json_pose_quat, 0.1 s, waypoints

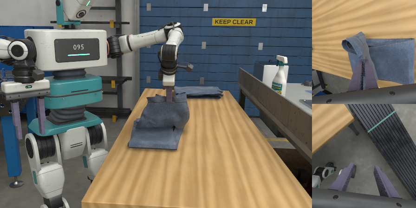R 399 -300 189, 0 0 -100, 0 -100 0, 58. L 383 316 204, -38 38 -84, 60 -60 -54, 6. Base. Camera 1309 -564 517, -73 63 -26, 65 76 1
{"right": {"position": [0.399, -0.300, 0.189], "rotation": [0.002, 1.000, -0.002, 0.002], "gripper": 0.058}, "left": {"position": [0.383, 0.316, 0.204], "rotation": [0.258, -0.888, -0.366, 0.106], "gripper": 0.006}, "base": [0.000, 0.000, 0.000]}

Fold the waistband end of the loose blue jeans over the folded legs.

{"right": {"position": [0.399, -0.300, 0.188], "rotation": [0.001, 1.000, -0.003, 0.002]}, "left": {"position": [0.400, 0.302, 0.181], "rotation": [0.277, -0.882, -0.364, 0.114], "gripper": 0.004}}
